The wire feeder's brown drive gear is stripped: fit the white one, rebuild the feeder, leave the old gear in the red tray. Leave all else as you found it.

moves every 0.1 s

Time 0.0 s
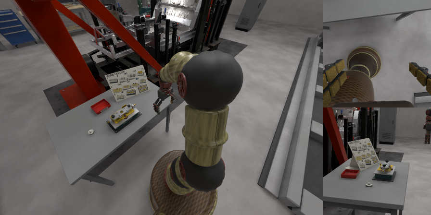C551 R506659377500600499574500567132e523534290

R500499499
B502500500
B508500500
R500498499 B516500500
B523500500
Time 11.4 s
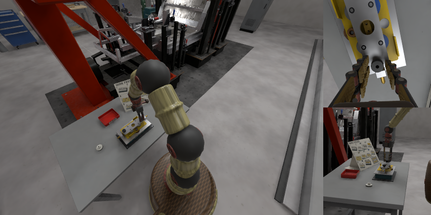C551 R456700382500600500454500589036e495554321

R501499500500559500500
R501499500500558500500
R501499499500558500500
R501498499500559500500
R501498499500559501500
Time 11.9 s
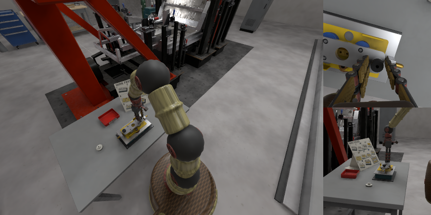C551 R456700382501600500554500584036e495554321

R500498500501559501500
R501499499500559500500
R501498499500558500500
R501498500500558500500
R501498500500559501500
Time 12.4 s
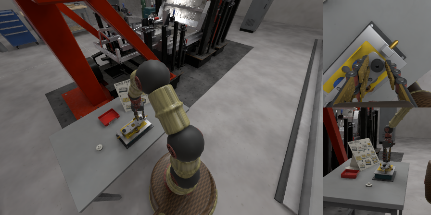C551 R456700382501600500600499506036e495554321

R501499499500559501500
R501499499500559500500
R501498499500558500500
R500498499500558501500
R501499499500559501500
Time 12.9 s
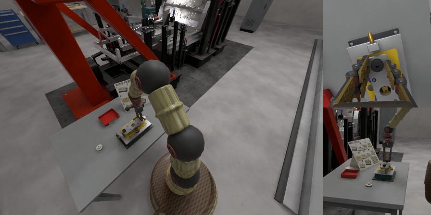C551 R455700382500600500546500411036e495554321

R501499499500559500500
R501498500500559500500
R500498499501558500482
R501499499501558500500
R501499499500555501500
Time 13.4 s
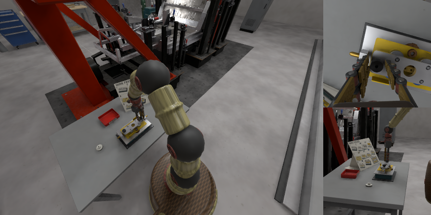C551 R455700382501600500455501411036e495554321

R501498500500536501500
R501498500500514500500
hold
hold
hold
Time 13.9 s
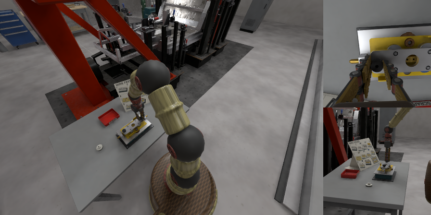C551 R456700382501600500429500429026e495554321

R501499499500500500491
hold
hold
R501499499500477500500
R501499499500453500500
R501499499500442500500
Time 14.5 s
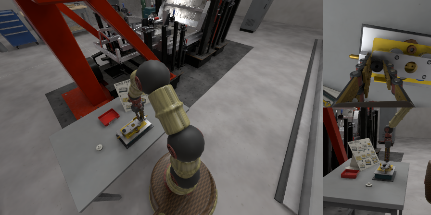C551 R455700382500600500455500411025e495554321

R501499499500442500500
R501499500500441500500
R501499500500441500500
R501499500500441499500
R501499500500441499500
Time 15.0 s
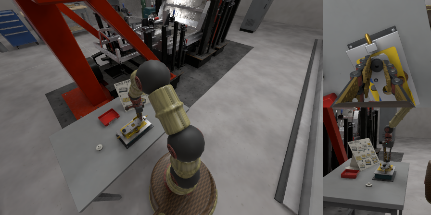C551 R455700382500600500554500416025e495554321

R501499500500441500500
R501499500500442500500
R501499500500442499500
R500499500500441499500
R500499500500441499500
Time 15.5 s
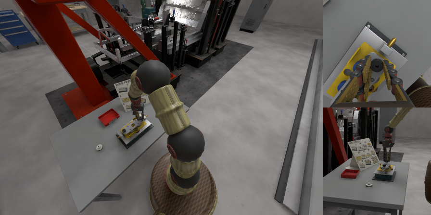C551 R455700382500600500600500505025e495554321

R500499500500441499500
R500499499500441499500
R500499499501441499500
R500499499501441499500
R500499499501441499500
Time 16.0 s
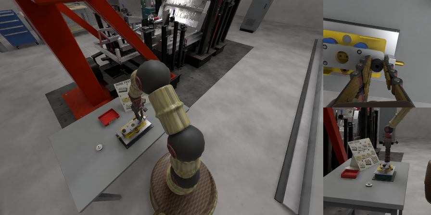C551 R455700382500600500545500589025e495554321

R500499499501441499500
R500499499501441499500
R500499499501441499500
R500499499501441500500
R501499499501442500500
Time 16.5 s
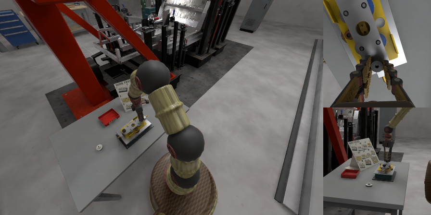C551 R455699382501600499445501584025e495554321

R501499499501442500500
R501499499501441500500
R501499499501441500500
R501499499500441500500
R501499499500445500514
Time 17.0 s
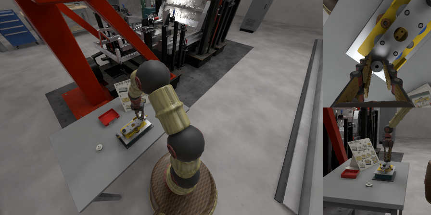C551 R455699382501600500400501495025e495554321

R501499499500464500510
hold
hold
hold
hold
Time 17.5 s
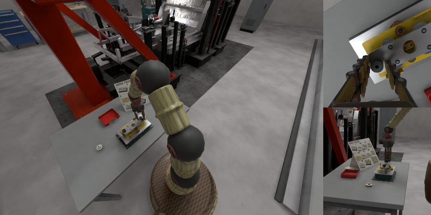C551 R456700382501600500407500464035e495554321

R501498500500504500500
R501498499500523500500
R501498499500544500500
R501498499501556501500
R500498500501559501500
